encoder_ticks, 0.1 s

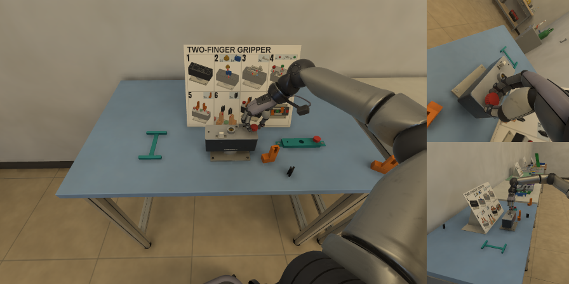R joints 134 67 40 83 -40 -69 -71, 490 -303 114, 0 -2 -100, 33 94 -2, 18, tips 12 24 105, 21 53 106, 6 54 105, -9 36 47. Torso joints 719. Base. Head -20 49. Camera 124 -28 539, 62 -23 -75, -34 -94 0
3569,2805,2508,2990,1598,1261,1244,18,12,24,105,21,53,106,6,54,105,-9,36,47,719,0,0,2048,1820,2602

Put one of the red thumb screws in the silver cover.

3777,2911,2363,3200,1305,1460,1796,3,16,36,102,19,44,103,5,49,104,-9,36,47,719,0,0,2048,1820,2602
